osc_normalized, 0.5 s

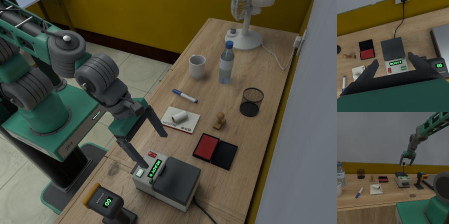R 540 0 236, 43 0 -90, 0 -100 0, 100. Camera 774 -271 804, -34 55 -76, 89 46 -7

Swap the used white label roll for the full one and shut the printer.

done
